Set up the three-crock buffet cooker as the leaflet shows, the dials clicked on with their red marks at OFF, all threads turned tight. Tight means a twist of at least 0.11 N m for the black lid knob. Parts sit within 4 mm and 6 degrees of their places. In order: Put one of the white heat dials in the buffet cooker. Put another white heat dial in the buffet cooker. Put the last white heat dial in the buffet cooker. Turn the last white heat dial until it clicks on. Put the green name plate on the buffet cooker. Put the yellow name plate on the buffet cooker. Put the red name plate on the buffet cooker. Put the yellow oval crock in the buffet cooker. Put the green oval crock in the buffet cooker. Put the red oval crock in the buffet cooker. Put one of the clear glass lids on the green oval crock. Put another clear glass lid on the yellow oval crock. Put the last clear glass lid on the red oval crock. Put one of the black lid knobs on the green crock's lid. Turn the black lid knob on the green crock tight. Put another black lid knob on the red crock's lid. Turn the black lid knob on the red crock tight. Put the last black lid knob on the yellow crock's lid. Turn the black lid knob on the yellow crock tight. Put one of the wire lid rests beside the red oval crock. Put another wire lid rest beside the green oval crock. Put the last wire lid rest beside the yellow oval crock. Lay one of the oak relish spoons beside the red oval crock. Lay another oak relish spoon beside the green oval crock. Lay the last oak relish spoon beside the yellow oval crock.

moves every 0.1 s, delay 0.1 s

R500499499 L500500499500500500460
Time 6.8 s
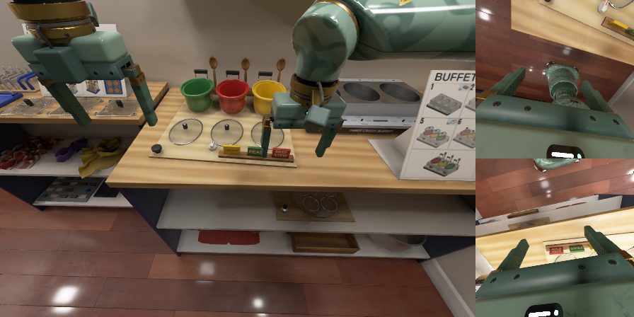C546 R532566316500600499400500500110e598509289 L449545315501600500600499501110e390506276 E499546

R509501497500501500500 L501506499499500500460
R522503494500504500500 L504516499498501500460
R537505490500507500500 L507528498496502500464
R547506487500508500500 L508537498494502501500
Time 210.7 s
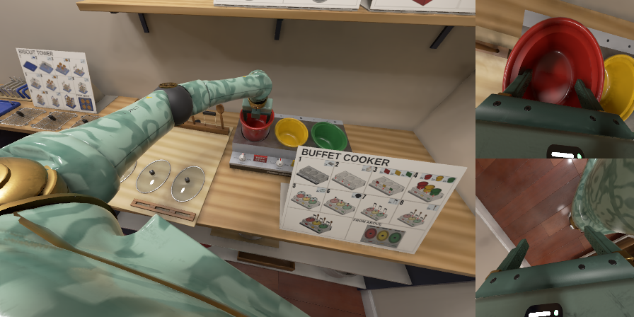C550 R577730199487597478414500551110e595605207 L524618403509593537598498481084e464556337 E530550

hold
L500505499
L500514499
L500520499
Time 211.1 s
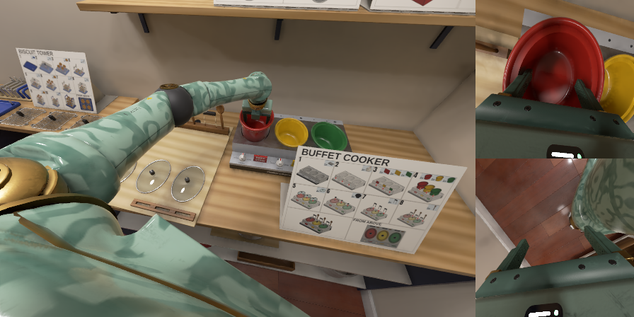C550 R577730199487597478414500551110e595605207 L524622403509593537598498481084e465558336 E530550

L500522499
L500522499
L500520498
L500514499
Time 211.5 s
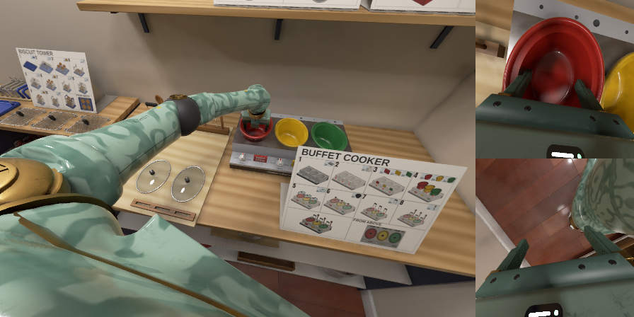C550 R577730199487597478414500551110e595605207 L524632404509593537598498481084e469563334 E530550

L500508499
L500502499
hold
hold
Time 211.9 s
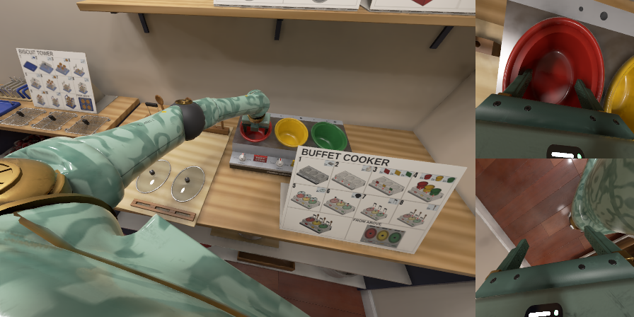C550 R577730199487597478414500551110e595605207 L524635403509593536598498481084e471564333 E530550

hold
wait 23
L500499500501500500490
L500499500501500500490
L500499500501500500490
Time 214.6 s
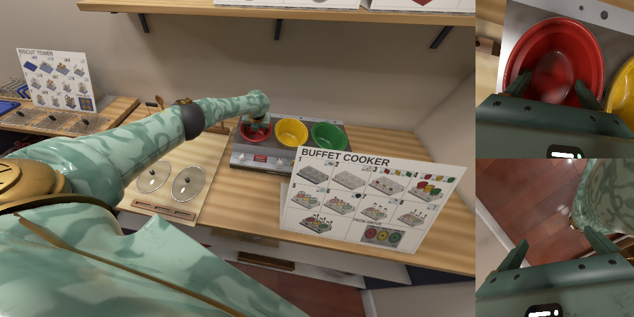C550 R577730199487597478414500551110e595605207 L525635403509593537598498481074e471564333 E530550

L499500500500500500466
hold
L500499500
L500494499
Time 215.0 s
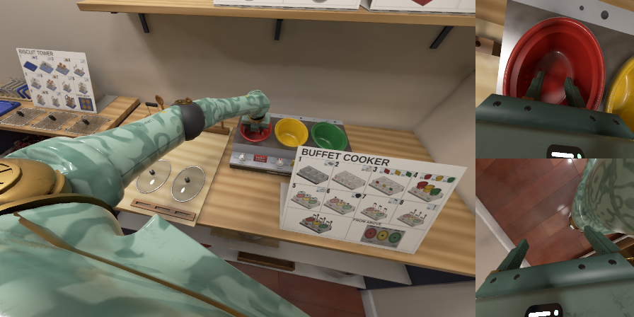C550 R577730199487597478414500551110e595605207 L524635403509593537598498481040e471564333 E530550

L500483498e489489507
L498471497e481483509
L494461494e475480511
L486462488498500500500
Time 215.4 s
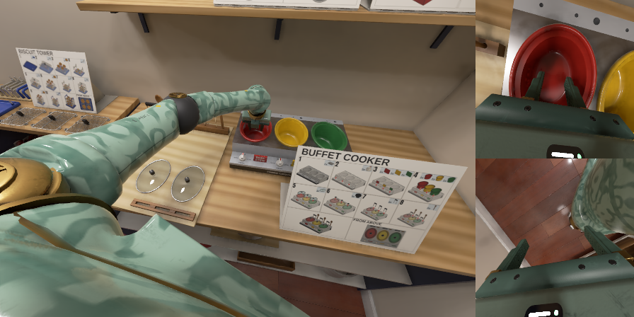C550 R577729199487597478414500551110e596605207 L524626402509592537598498481040e463558337 E530550

L469478480495500501500
L456493474492501502500
L450502471491501502500
L450505470491501502500
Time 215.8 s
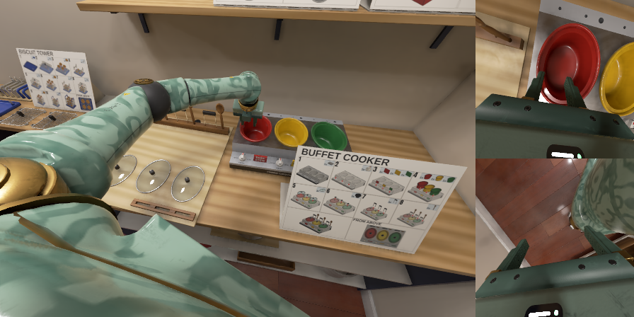C550 R577729199487597478414500551110e596605207 L510618394508595530598498480040e442555339 E530550

L450506469491501502500
L451507470491500503500
L450507470491500503500e457492487
L451506470491501502500
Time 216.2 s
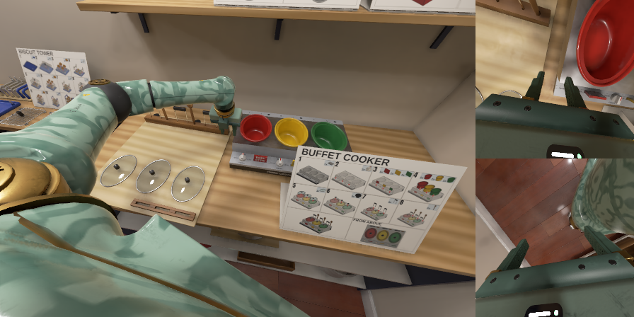C550 R577729199487597478414500551110e596605207 L489620381505598519598499479040e422553334 E530550

L451506470491501502500
L451507469492501503500
L452509466492501503500
L456513463493500502500
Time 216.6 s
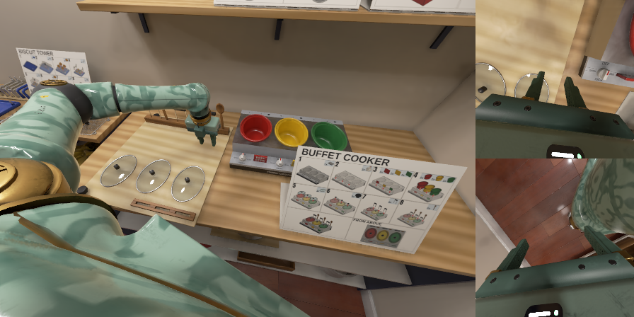C550 R577729199487597478414500551110e596605207 L468623368502600509597500477040e405550326 E530550

L464518459494500501500
L472521458495501501500
L482520463
L490517471
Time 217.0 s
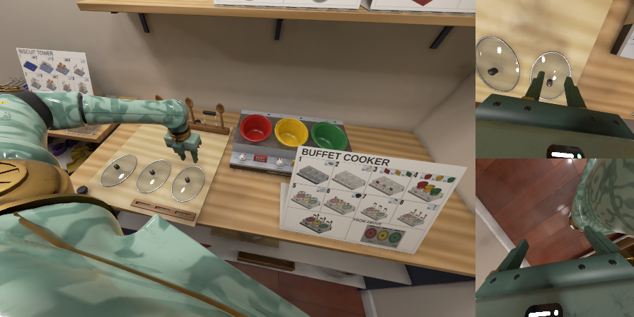C550 R577729200487597478414500551110e596605207 L454631352501600501597500477040e395549317 E530550

L495512480
L497507488
L498503494
L500501498
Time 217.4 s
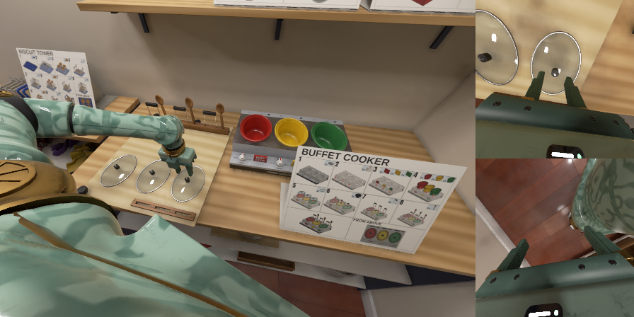C550 R577729199487597478414500551110e596605207 L452636344500600501597500477040e393549315 E530550

hold
hold
hold
L500506500
L501514499499500499500
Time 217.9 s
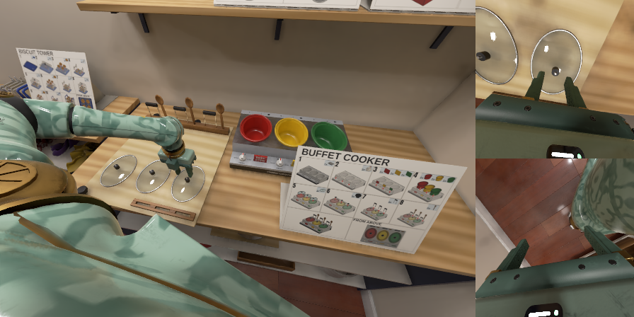C550 R577729200487597478414500551110e596605207 L452637344500600501597500477040e394549316 E530550

L501519499
L500520499
L500517499
L500511499
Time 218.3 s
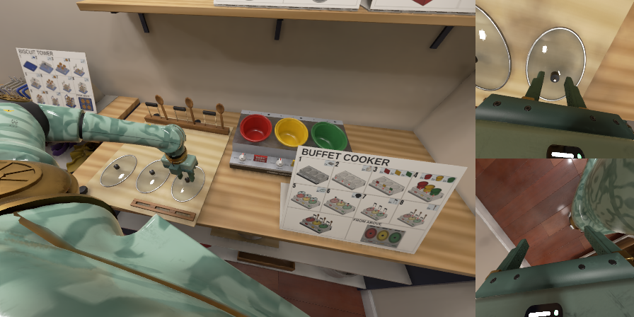C550 R577729199487597478414500551110e596605207 L452645344501600499597499477040e396553317 E530550

L500505500
hold
hold
hold
L500500499500500500460
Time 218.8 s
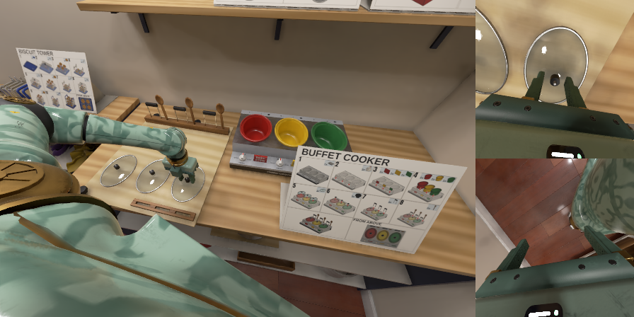C550 R577729199487597478414500551110e596605207 L452646344501600500597499477040e396553318 E530550

hold
hold
hold
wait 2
L501489504500498500500
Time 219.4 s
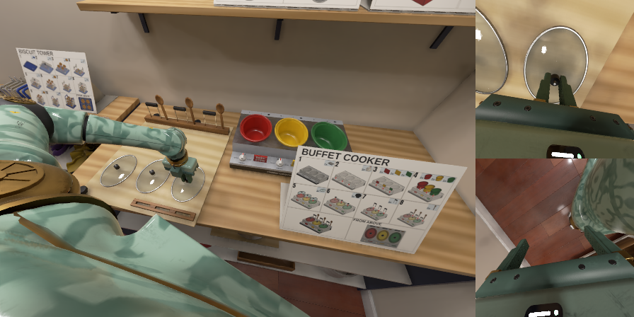C550 R577729199487597478414500551110e596605207 L452647343501600500597499477017e396553318 E530550

L501477510500497500500
L502468520500494500500
L504463529500491500500
L504460534500490500500
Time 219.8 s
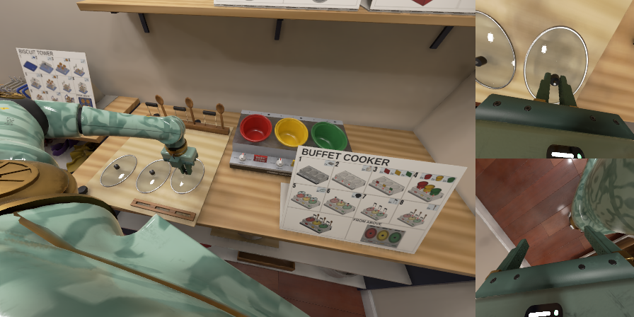C550 R577729200487597478414500551110e596605207 L453634351501600500599499485017e396550318 E530550

L504459535500490500500
L504460534500490501500e510490511
L504462532500491501500
L503467528501492500500
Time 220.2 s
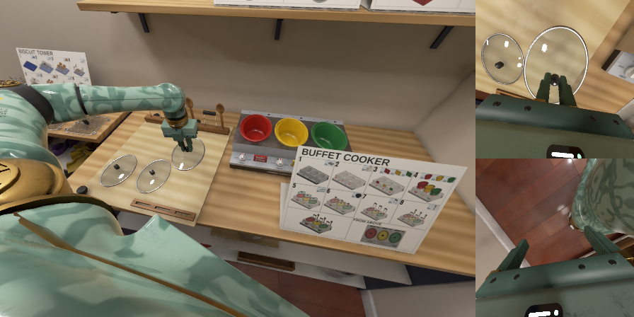C550 R577729199487597478414500551110e596605207 L455617366501600499600499500017e400546322 E530550

L503476520501494500500
L501487511
hold
hold
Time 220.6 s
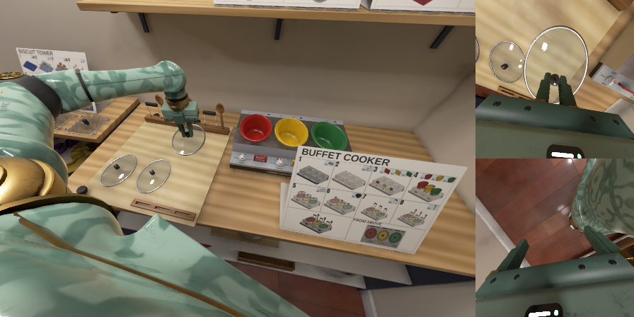C550 R577729199487597478414500551110e596605207 L456611372501600500600499505017e402545324 E530550

L500499499
hold
B503496493
B508488480
B513480465
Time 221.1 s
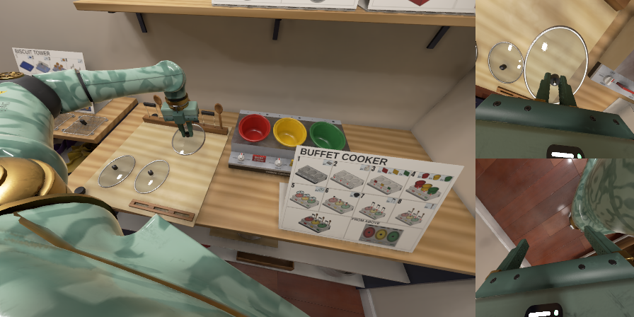C550 R578729199487597478414500551110e597605207 L456611371501600500600499505017e403545324 E530550

B518472451
B521466441
B524461433
B526458428
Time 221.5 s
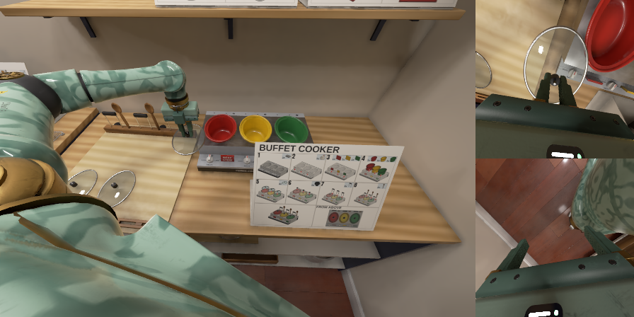C550 R577729199487597478414500551110e596605207 L456611371501600500600499505017e402545324 E530550

B526458427
B525458428
B524461434
B521466442
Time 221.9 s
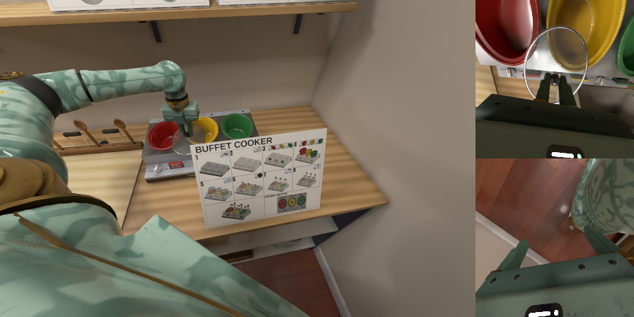C550 R576729199487597478414500551110e595605207 L456611371501600500600499505017e402545324 E530550

B517473453
B513481466
B508489481
hold
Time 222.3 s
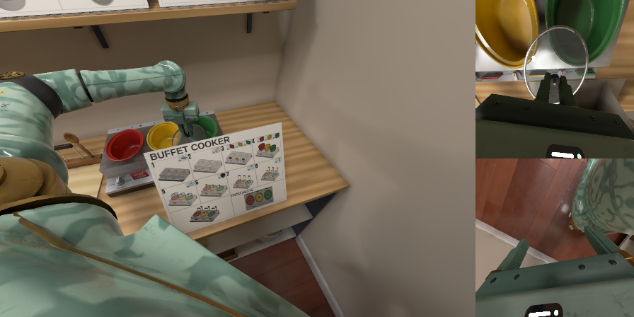C550 R576729199487597478414500551110e595605207 L455611371500600500600500505017e401545324 E530550

hold
hold
hold
hold
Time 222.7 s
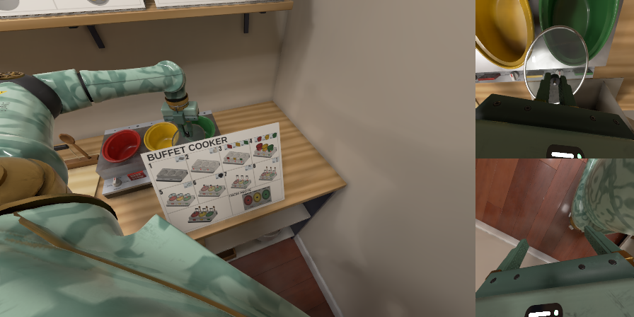C550 R577729199487597478414500551110e596605207 L456611371501600500600499505017e402545324 E530550

L502500512500496500500
L502502525500492500500
L505503538500489500500
L506503545501487501500
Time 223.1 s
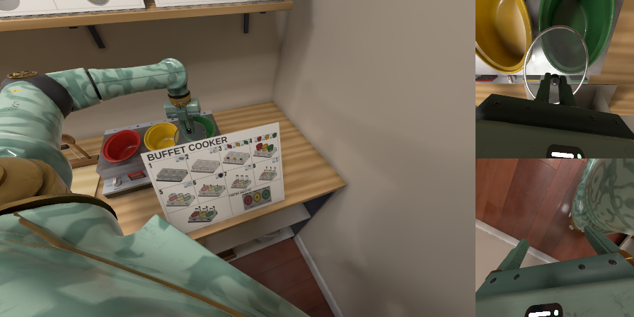C550 R577729199487597478414500551110e596605207 L457612381501600499599499515017e408546328 E530550

L506503544501487501500
L505502536501489501500
L503501526501492501500
L502500517501495500500
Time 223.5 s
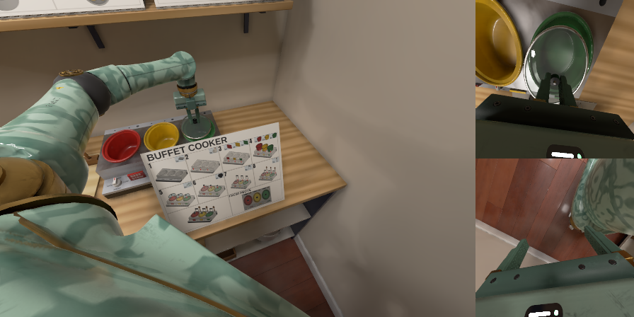C550 R577729199487597478414500551110e596605207 L459613397500600499595500531017e423549335 E530550

L501499508501498500500
hold
hold
hold
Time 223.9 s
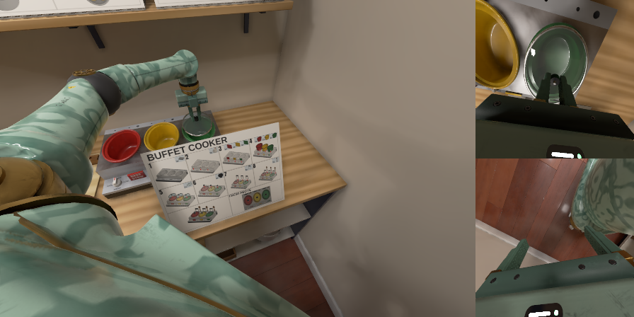C550 R577729199487597478414500551110e596605207 L459613399500600500595500533017e425549336 E530550

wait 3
L501499500
hold
hold
L500499499
hold
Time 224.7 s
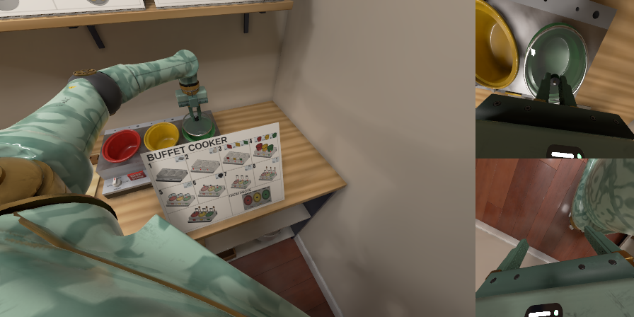C550 R577729199487597478414500551110e596605207 L460614399500600500595500533017e426549336 E530550

L500501499
L500508499501500499500
L500515499501500498500
L499515499500500498500
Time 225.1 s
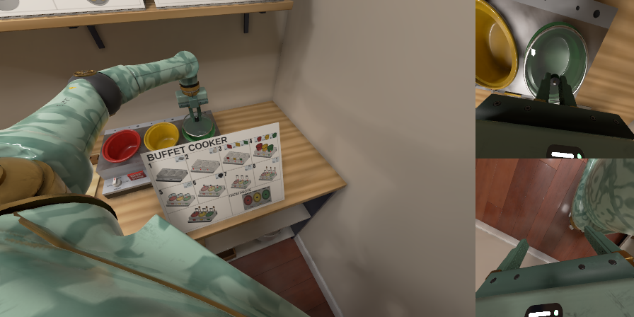C550 R577729199487597478414500551110e596605207 L460616399501600500595499533017e425551336 E530550

L499511499
L500507499
L500505499
L500503500501498500500
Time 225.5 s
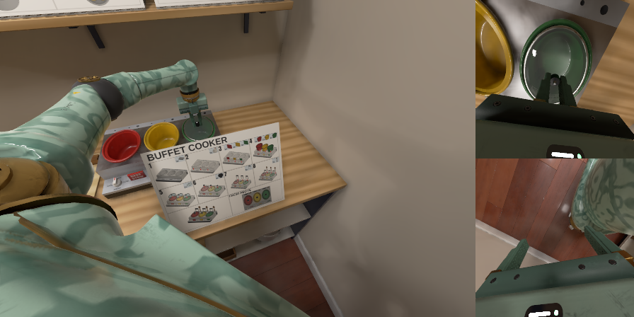C550 R577729199487597478414500551110e596605207 L459621399502600500594498533017e426553335 E530550

L500502500501497500500
L500501500500497500500
hold
hold
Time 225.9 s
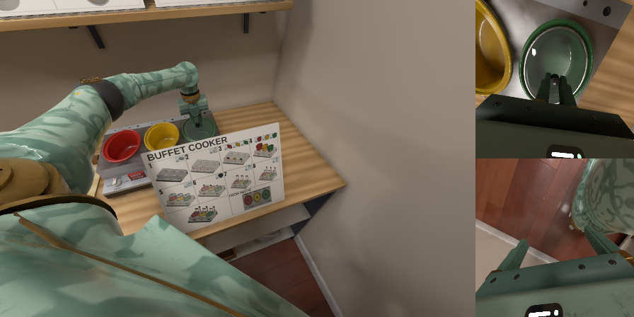C550 R577729199487597478414500551110e596605207 L459622399502600500593498536017e426553336 E530550

L500501499500500499523
hold
hold
hold
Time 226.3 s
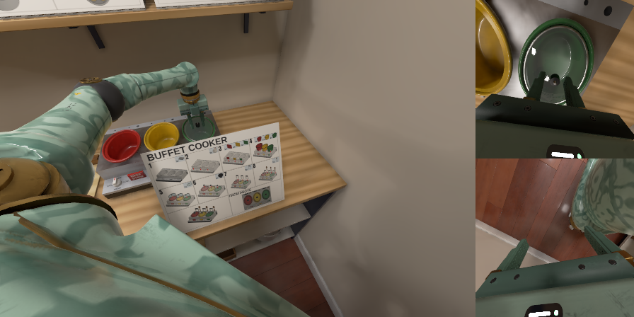C550 R577729199487597478414500551110e596605207 L459622399502600500593498536040e426553335 E530550

L500498500
L500488499500501500500
L501479497500502500500
L505482487500508500500
